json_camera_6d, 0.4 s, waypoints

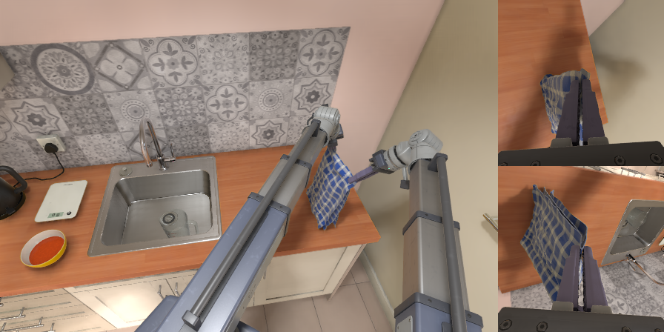R 345 47 882, -50 44 74, -86 -15 -49, 4. L 311 -73 999, 34 29 89, 93 -25 -27, 3. Camera 1912, 0 -70 -72
{"right": {"position": [0.345, 0.047, 0.882], "rotation": [0.107, 0.884, -0.455, -0.858, -0.149, -0.491], "gripper": 0.004}, "left": {"position": [0.311, -0.073, 0.999], "rotation": [-0.148, -0.922, 0.359, 0.928, -0.255, -0.272], "gripper": 0.003}}

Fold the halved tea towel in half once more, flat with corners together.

{"right": {"position": [0.444, 0.035, 0.893], "rotation": [0.107, 0.884, -0.456, -0.858, -0.150, -0.491], "gripper": 0.007}, "left": {"position": [0.409, -0.085, 1.010], "rotation": [-0.149, -0.924, 0.353, 0.925, -0.256, -0.279], "gripper": 0.000}}
